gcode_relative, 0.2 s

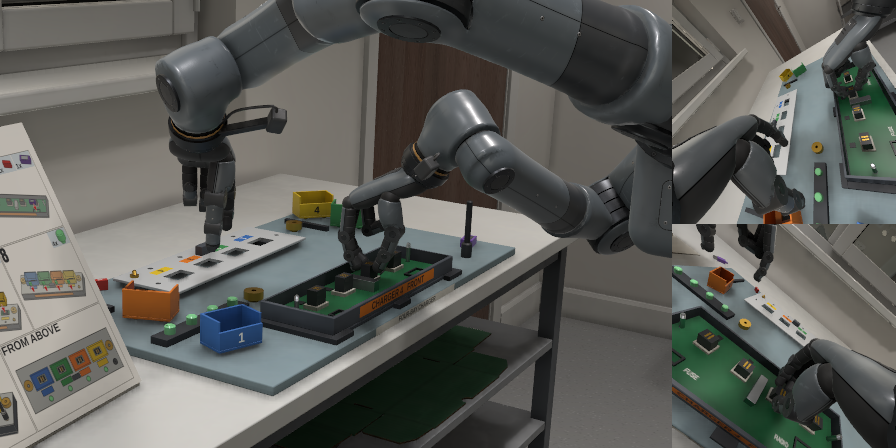R 483 26 53, 3 2 -100, 100 0 3, 12, tips 16 32 123, 25 60 125, 6 60 124, -14 43 56. L 595 220 121, 1 -1 -100, -51 86 -1, 45, tips 17 -6 123, 28 -91 125, 6 -44 75, -13 -40 67. Base. Camera -139 1297 476, 45 -85 -26, -88 -48 4

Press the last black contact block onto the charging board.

T1 G91 G1 X0.1 Y-0.4 Z7.8 A0.0 B0.0 C0.0 S15.0
T1 M100 (thumb) -0.1 -3.2 0.4
T1 M100 (index) 0.2 2.9 0.2
T1 M100 (middle) 0.0 2.8 0.4
T2 G91 G1 X17.6 Y0.6 Z-0.3 A-0.4 B-0.9 C4.1 S26.6
T2 M100 (thumb) -0.4 -11.4 0.1
T2 M100 (index) -0.8 11.0 0.6
